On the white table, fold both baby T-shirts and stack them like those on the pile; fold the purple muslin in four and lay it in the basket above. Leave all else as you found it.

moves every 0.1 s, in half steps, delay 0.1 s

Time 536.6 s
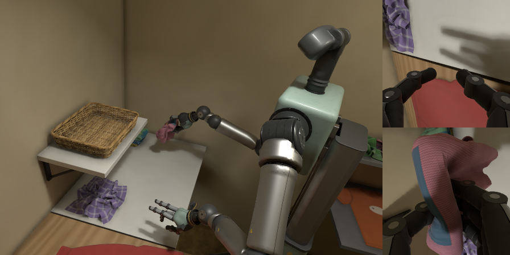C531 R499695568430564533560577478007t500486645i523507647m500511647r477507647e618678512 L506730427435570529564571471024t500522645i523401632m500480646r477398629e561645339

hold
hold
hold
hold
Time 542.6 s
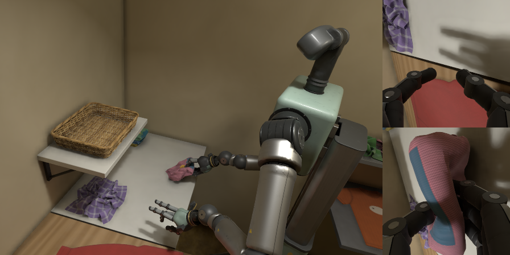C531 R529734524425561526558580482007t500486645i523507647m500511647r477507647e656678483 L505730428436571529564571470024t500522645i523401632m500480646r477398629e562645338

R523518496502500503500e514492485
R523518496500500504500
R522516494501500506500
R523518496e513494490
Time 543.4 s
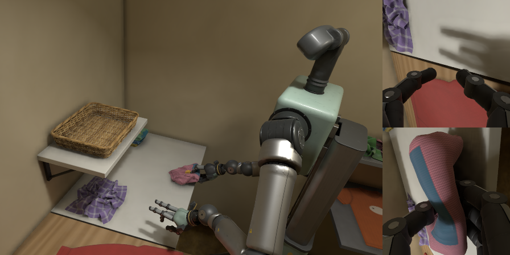C531 R537742521421555527553583484007t500486645i523507647m500511647r477507647e663675480 L505730428436571529564571470024t500522645i523401632m500480646r477398629e562645338

R520520498502500503500
R519520496
R517518497e501496490
R512512497501500502500
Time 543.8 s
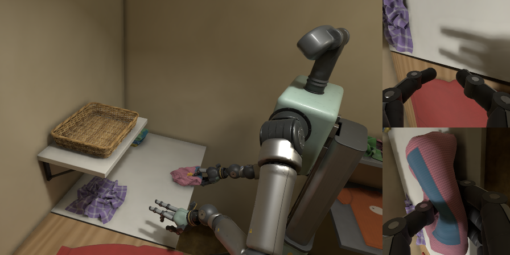C531 R541746521420554527551584485007t500486645i523507647m500511647r477507647e665675480 L505730428436571529564571470024t500522645i523401632m500480646r477398629e562645338

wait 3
R501498502
hold
hold
L503490537497498495500t500503500m500497500
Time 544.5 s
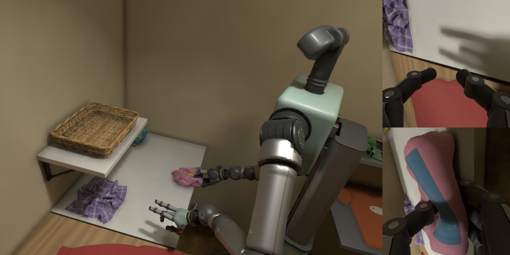C531 R542747521420553528551585485007t500486645i523507647m500511647r477507647e665674479 L505730428436571529564571470024t500522645i523401632m500480646r477398629e562645338

L505482576496496489500t500506500m500494500
L504476595494494485500
L503478593494494485500
L503478593494496485500
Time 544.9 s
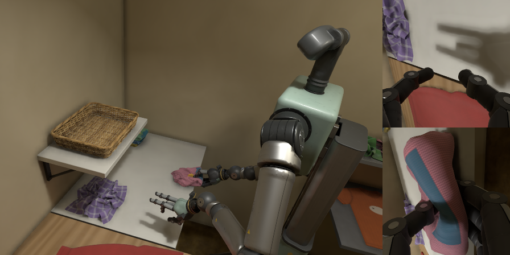C531 R542747521420553528551585485007t500486645i523507647m500511647r477507647e665674479 L506728440440576526570565470032t500526645i523401632m500476646r477398629e563654346

L504478590494496485500
L503478589494496485500
L505478589495496487500
L505478589495494487500
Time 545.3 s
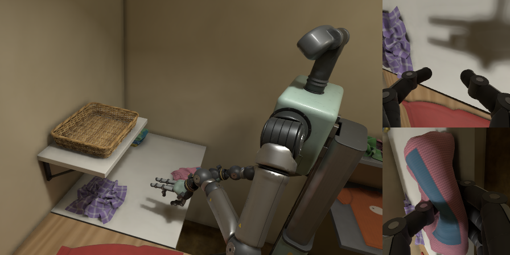C531 R541747521420553528551585485007t500486645i523507647m500511647r477507647e664674479 L506724459448583520578555470035t500527645i523401632m500474646r477398629e561668364

L503480586496492486500
L508488569500486484500
L515496549503480485500
L516498539505478485500
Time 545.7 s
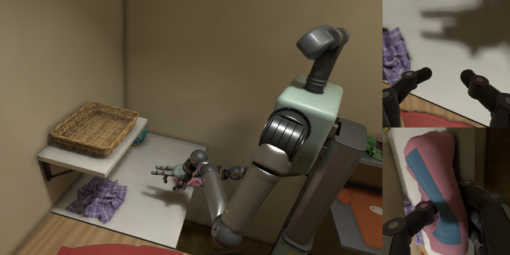C531 R541747521420553528551585485007t500486645i523507647m500511647r477507647e664674479 L507721477457589515585546474036t500528645i523401632m500474646r477398629e554674384

L512500537506476487500
L512500537506476487500
L513500539505476485500
L513502539505476485500
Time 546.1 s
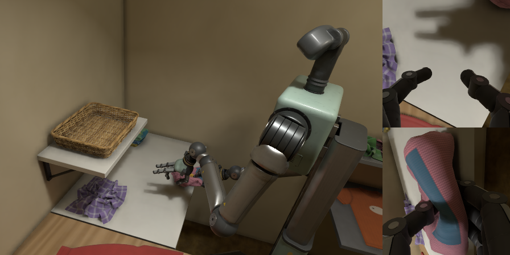C531 R542747521420553528551585485007t500486645i523507647m500511647r477507647e665674479 L510721485464593511593537492036t500528645i523401632m500474646r477398629e553676396

L513500539505474485500
L512500537506474487500
L512500537506476487500
L513502539505476485500
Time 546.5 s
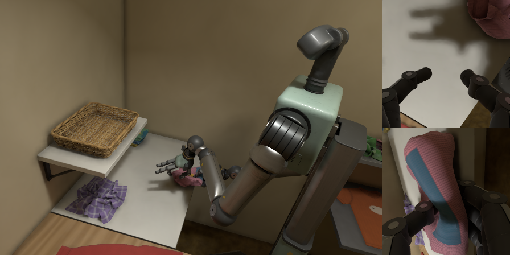C531 R542747521420553528551585485007t500486645i523507647m500511647r477507647e665674479 L513721494472596509596527511036t500528645i523401632m500474646r477398629e555678407

L513500539505476485500
L512500537506476487500
L514502536506476487500
L514502536505476485500
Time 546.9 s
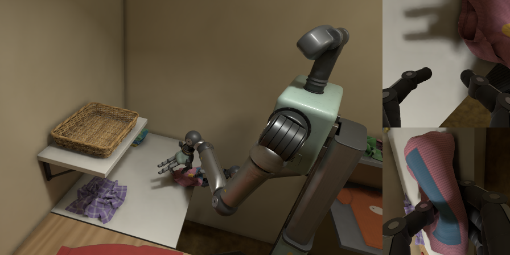C531 R542747521420553528551585485007t500486645i523507647m500511647r477507647e665674479 L515722502481598509594515529036t500528645i523401632m500474646r477398629e558678418

L513500534505478488500
L508498521503488494500
L504498507501496497500
hold
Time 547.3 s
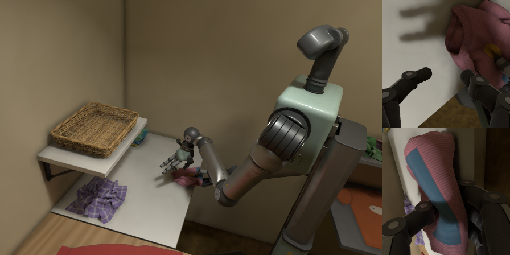C531 R542747521420553528551585485007t500486645i523507647m500511647r477507647e665674479 L517723509488599510590506543036t500528645i523401632m500474646r477398629e561677427

hold
hold
hold
L500500496
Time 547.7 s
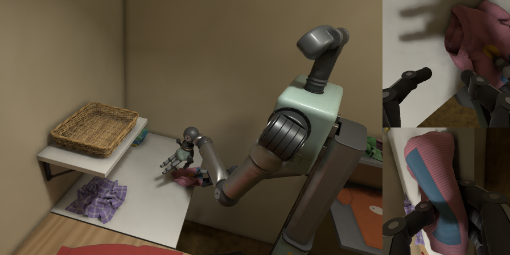C531 R542747521420553528551585485007t500486645i523507647m500511647r477507647e665674479 L518722509488599510590506544036t500528645i523401632m500474646r477398629e561677427

hold
hold
hold
hold
Le509504492
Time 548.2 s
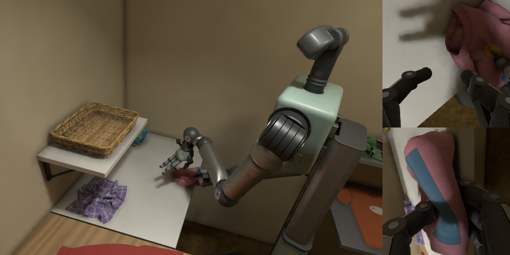C531 R542747521420553528551585485007t500486645i523507647m500511647r477507647e665674479 L517723509488599510590506544036t500528645i523401632m500474646r477398629e561677427

hold
Le516506491
hold
Le515504494
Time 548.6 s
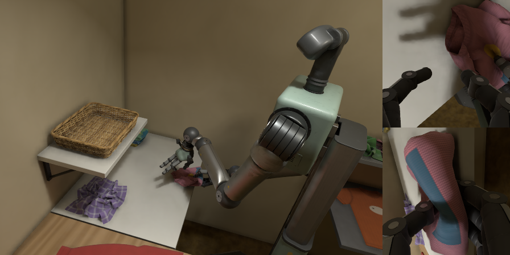C531 R542747521420553528551585485007t500486645i523507647m500511647r477507647e665674479 L517723509488599510590506543036t500528645i523401632m500474646r477398629e563678425

hold
hold
L503504501502486499500t500498500i500497497m500501500e510502501
L502510503503470498500t500495500m500505500
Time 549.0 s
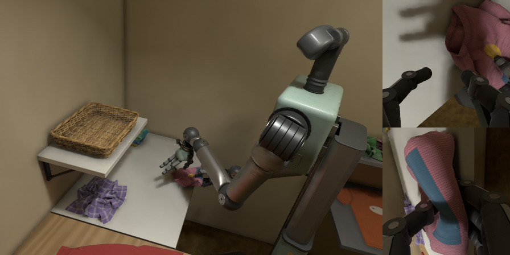C531 R542747521420553528551585485007t500486645i523507647m500511647r477507647e665674479 L517723509488599510590507544036t500528645i523401632m500474646r477398629e564678425

L501512502502466496500t500495500
L499510503502466496500t500495500m500505500
L502510503502466496500t500495500m500505500
L502512503501466497500t500493498i500497497m500510497r500502502
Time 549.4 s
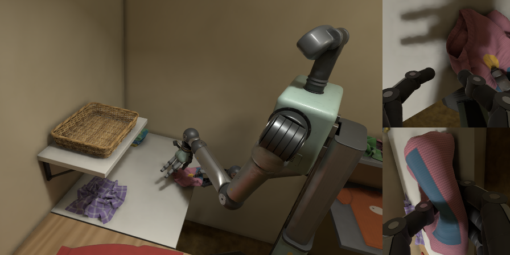C531 R542747521420553528551585485007t500486645i523507647m500511647r477507647e665674479 L517725509488599508577504564027t500523645i523401633m500479646r477398629e565678425

L500512504502466499500t500499500i500496496m500501500r500500501
L499510503502466499500t500496499i500496497m500505499
L499510503502464499500t500501501m500497502
L500510504501466497500m500498501
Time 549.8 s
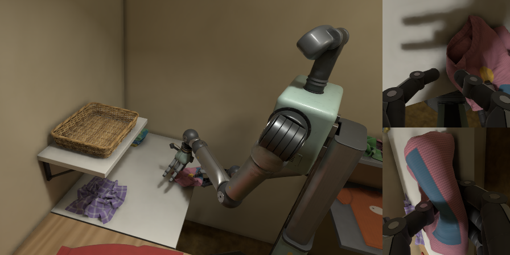C531 R542747521420553528551585485007t500486645i523507647m500511647r477507647e665674479 L517728510488599506558502581017t500519644i523401633m500484646r477397629e563678427

L502512503502466496500i500498498r500498498
L501512502503466498500
L501512502502466499500
L499510503501466497500
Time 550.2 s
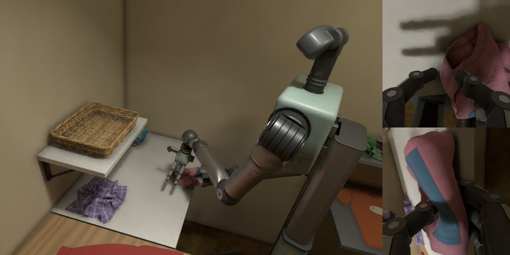C531 R542747521420553528551585485007t500486645i523507647m500511647r477507647e665674479 L517731511489599505535500594019t500519645i523398630m500482647r477399631e563677429

L499510503501466497500
L499512503501468497500
L502520503502480499500
L503528501
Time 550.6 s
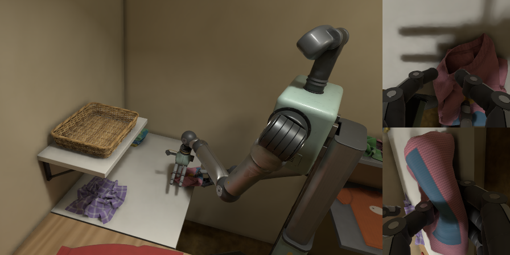C531 R542747521420553528551585485007t500486645i523507647m500511647r477507647e665674479 L516734512490599502510499599020t500520645i523398629m500482647r477399631e563676433

L503532501
L503530501
L503518501
L502506499
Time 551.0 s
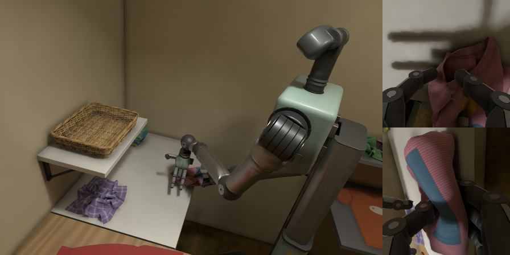C531 R542747521420553528551585485007t500486645i523507647m500511647r477507647e665674479 L516740513490599502507498600020t500520645i523398629m500482647r477399631e565676435

hold
hold
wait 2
Le496500493
L502502499
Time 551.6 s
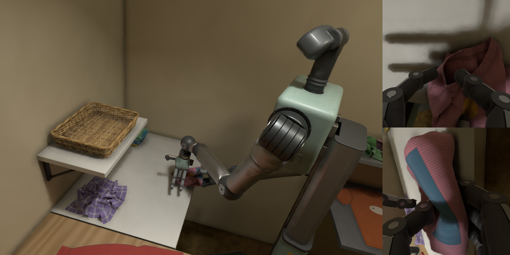C531 R542747521420553528551585485007t500486645i523507647m500511647r477507647e665674479 L516741513489599502507498600020t500520645i523398629m500482647r477399631e565676435

L501506497
L502510499
L502512499
L502514499
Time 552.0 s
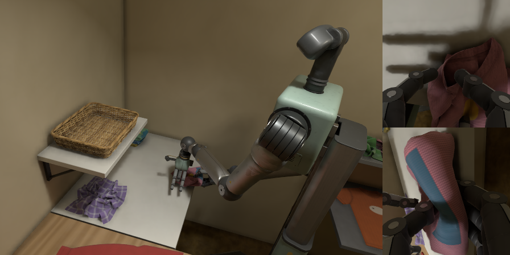C531 R542747521420553528551585485007t500486645i523507647m500511647r477507647e665674479 L516743513489599502507498600020t500520645i523398629m500482647r477399631e565676434

L502512499
L502510499
L502506499502500499500
hold
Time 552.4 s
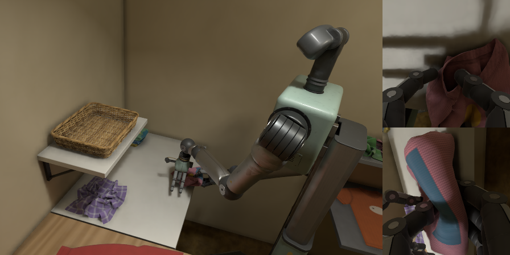C531 R542747521420553528551585485007t500486645i523507647m500511647r477507647e665674479 L516746513489599502507499600020t500520645i523398629m500482647r477399631e566676435

hold
Lt500499500m500501500r500498498
Lt500495500m500504500
Lm500505500
Lt500495500m500505500
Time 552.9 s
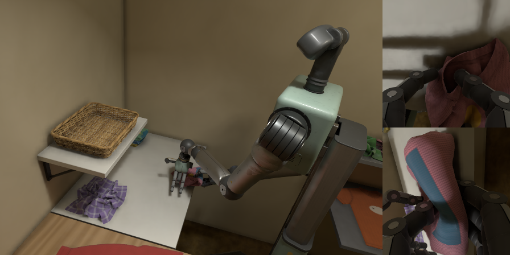C531 R542747521420553528551585485007t500486645i523507647m500511647r477507647e665674479 L516746513490599503507498600018t500519645i523398629m500483647r477399631e566676435

Lt500495500m500505500
Lt500495500m500505500
Lt500495500m500505500
Lt500495500m500505500
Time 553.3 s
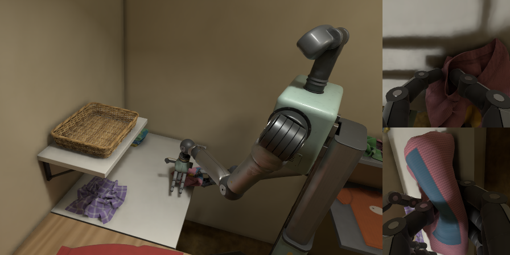C531 R542747521420553528551585485007t500486645i523507647m500511647r477507647e665674479 L516746513490599503507498600006t500513645i523398629m500489647r477400631e566676435

Lt500495500m500505500
Lt500495500m500506500
Lt500494499m500507499
Lt500493499m500508499
Lt500488495i500502501m500516492r500499499
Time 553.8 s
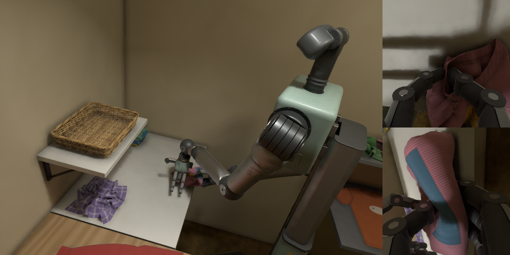C531 R542747521420553528551585485007t500486645i523507647m500511647r477507647e665674479 L516746513490599503507498600000t500509647i523398629m500492649r477400631e566676435

Lt500478488i500506505m500532480r500501501
Lt500468480i500506505m500544466r500505504
Lt500468479i500506505m500545465r500507505
Li500506505r500507505
Lt500469480i500507505r500507505
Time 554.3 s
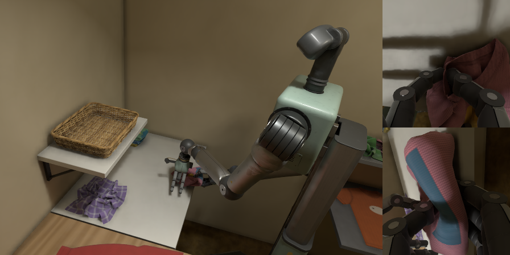C531 R542747521420553528551585485007t500486645i523507647m500511647r477507647e665674479 L516746513490599503507498600000t500508646i523404634m500493648r477404635e566676435

Li500507504r500507504
Li500507504r500507504
Li500507504r500506504
Li500507504r500507504
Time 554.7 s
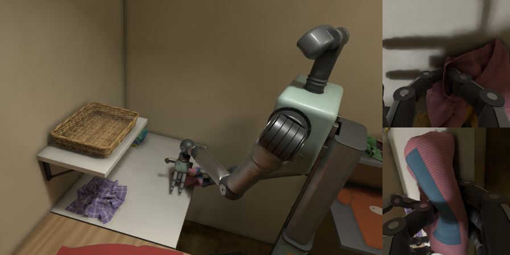C531 R542747521420553528551585485007t500486645i523507647m500511647r477507647e665674479 L516746513490599503507498600000t500508646i523412640m500493648r477413641e566676435

Li500507504r500505503
Li500506503r500502501
Lr500501500
Li500503501
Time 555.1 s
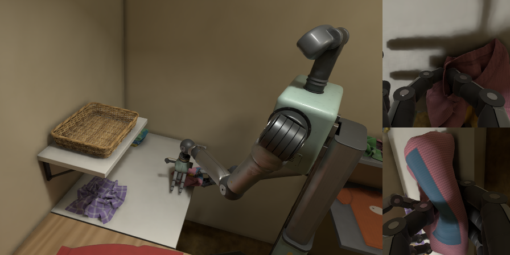C531 R542747521420553528551585485007t500486645i523507647m500511647r477507647e665674479 L516746513490599503507498600000t500508646i523419644m500493648r477419644e566676435

Lr500501500
Lr500502501
L499494498500508500500r500503501
L496492500500516500500
L494490501500520500500
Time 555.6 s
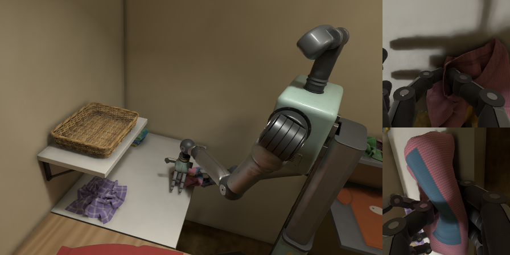C531 R542747521420553528551585485007t500486645i523507647m500511647r477507647e665674479 L516746513490599503510498600000t500508646i523423645m500493648r477421645e566676435

L494490501500522500500
L494490501500522500500
L495490503500520500500
L495490503500520500500
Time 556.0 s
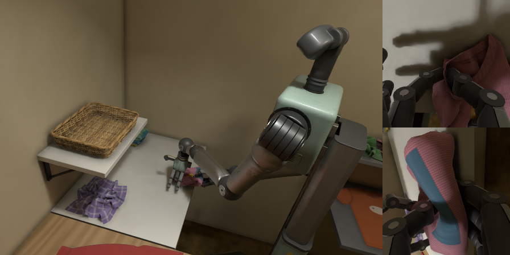C531 R542747521420553528551585485007t500486645i523507647m500511647r477507647e665674479 L515744513491599504525498597000t500508646i523423645m500493648r477423645e565676434

L495490503500520500500m500544466
L495492503500520500500
L495494503500520500500
L495498503500520500500
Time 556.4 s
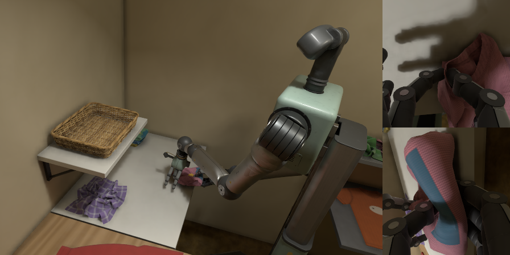C531 R542747521420553528551585485007t500486645i523507647m500511647r477507647e665674479 L513742514492599505539498592000t500508646i523423645m500493648r477423645e564675435

L493498504501522502500
L493498504501522502500
L492496502500520500500
L493496504500520500500
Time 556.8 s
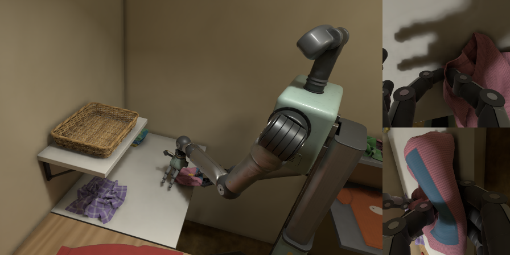C531 R542747521420553528551585485007t500486645i523507647m500511647r477507647e665674479 L512742515492599507553499584000t500508646i523423645m500493648r477423645e564675435

L495498503500520500500
L495500503500520500500
L495498503500520500500
L495498503500520500500
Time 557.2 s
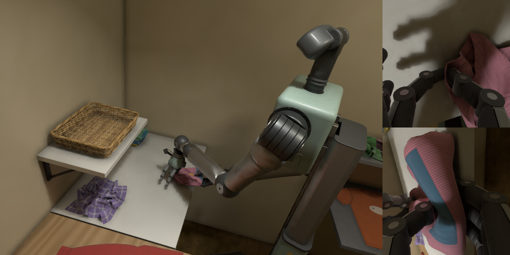C531 R542747521420553528551585485007t500486645i523507647m500511647r477507647e665674479 L510742516493599508566499575000t500508646i523423645m500493648r477423645e562674436

L493500504500520500500
L493502504502520499500
L495502503502520499500
L497502502500520500500
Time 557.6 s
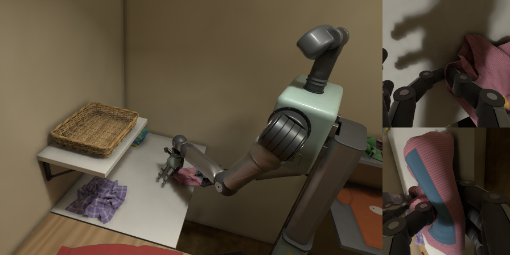C531 R542747521420553528551585485007t500486645i523507647m500511647r477507647e665674479 L508742517495599509576498564000t500508646i523423645m500493648r477423645e561673438

L497502502501522502500
L495502503501522502500
L495500503500520500500
L497500502500512500500
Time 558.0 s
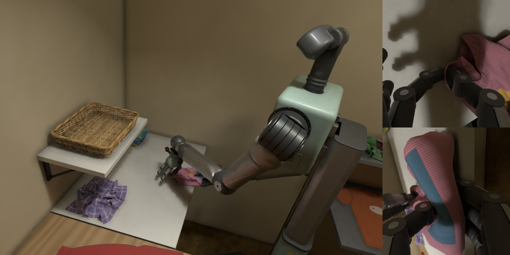C531 R542747521420553528551585485007t500486645i523507647m500511647r477507647e665674479 L507743518496599510586498551000t500508646i523423645m500493648r477423645e560673439

hold
hold
hold
hold
hold
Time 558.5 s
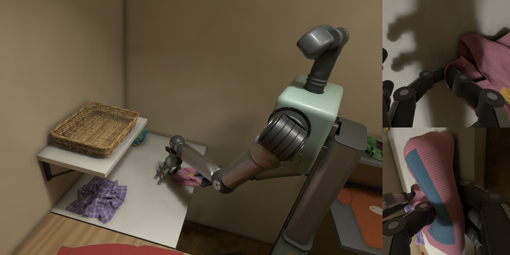C531 R542747521420553528551585485007t500486645i523507647m500511647r477507647e665674479 L507743519497599510588498547000t500508646i523423645m500493648r477423645e559672439

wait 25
L499506498
L500512496t500477486i500494497m500535476r500494497e488498500
L500510496t500494494i500484491m500513491r500484491
Lt500508498i500484491m500494498r500482489
Lt500510499i500483489m500490499r500482488
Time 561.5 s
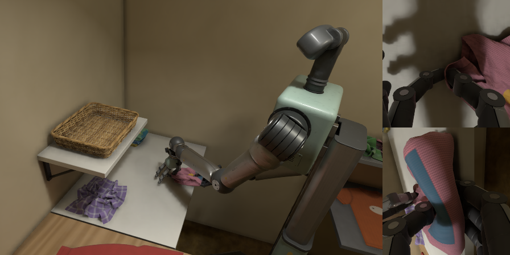C531 R542747521420553528551585485007t500486645i523507647m500511647r477507647e665674479 L506745518497599510588499547000t500509646i523417642m500493648r477417642e558672439

Lt500510500i500487490m500489500r500487491
Lm500493501
L502498499t500502500m500498500
hold
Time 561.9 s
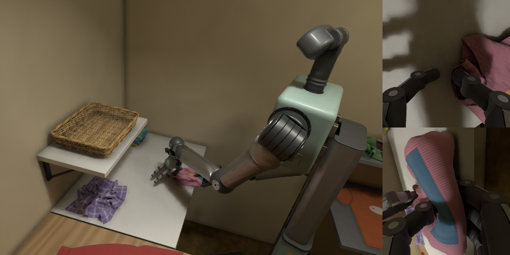C531 R542747521420553528551585485007t500486645i523507647m500511647r477507647e665674479 L506745518497599510588499547016t500518645i523399630m500484646r477398630e558672439

hold
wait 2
Le483496498
Le472494495
L501498497e467490496
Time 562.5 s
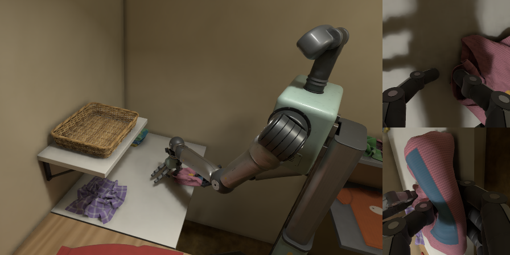C531 R542747521420553528551585485007t500486645i523507647m500511647r477507647e665674479 L506745518496599510588499547017t500518645i523397629m500484646r477397629e556672439

Le469488499
Le466486501
Le464484502
L502498499e463482503
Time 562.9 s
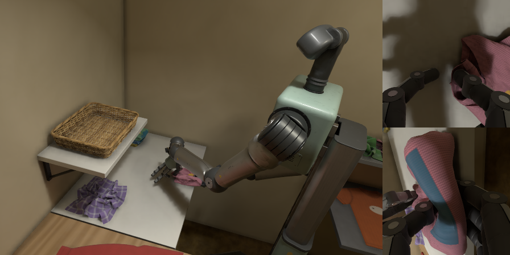C531 R542747521420553528551585485007t500486645i523507647m500511647r477507647e665674479 L506745518496599510588499547017t500518645i523397629m500484646r477397629e550670438

L503496498501500497500e460480507
L502488499t500503500m500496500e469482506
L499474503
L500462507
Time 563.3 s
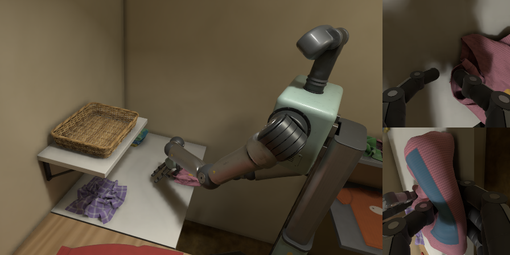C531 R542747521420553528551585485007t500486645i523507647m500511647r477507647e665674479 L506745518496599510588499547017t500519645i523397629m500483646r477397629e542666438

L498458508
L502460511497496499500
L507466512495484499500
L512470514492476498500
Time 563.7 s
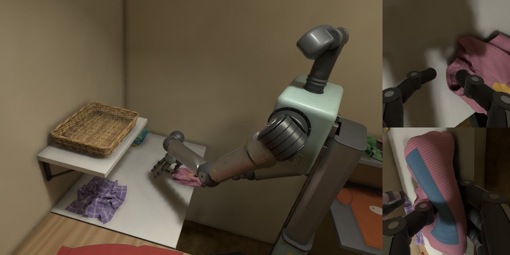C531 R542747521420553528551585485007t500486645i523507647m500511647r477507647e665674479 L506737520497599510588498548023t500521645i523397629m500480646r477397629e544665441

L513472511492474498500
L512472514493474500500
L512472514493474500500
L511470512492472498500
